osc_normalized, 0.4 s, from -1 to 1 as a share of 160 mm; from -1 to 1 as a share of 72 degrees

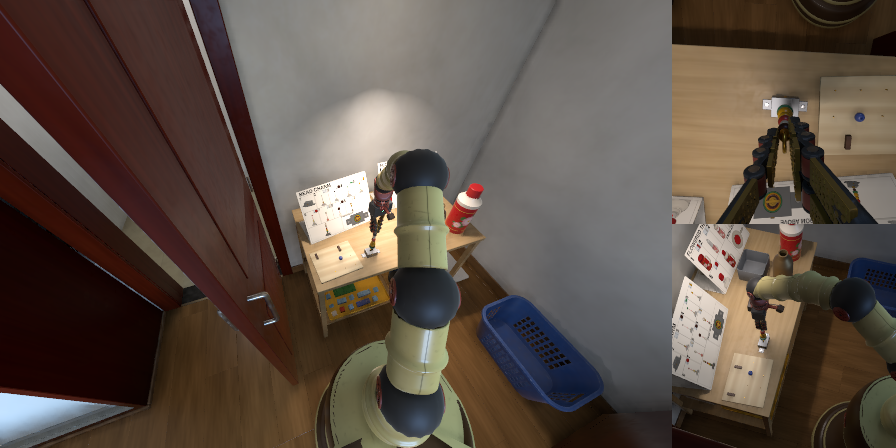R 604 -322 195, 0 0 -100, 1 100 0, 12. Camera 51 153 1002, 61 -29 -74, -43 -90 0

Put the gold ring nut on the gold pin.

[0.001, -0.001, -0.001, -0.002, 0.000, -0.610, 0.99]
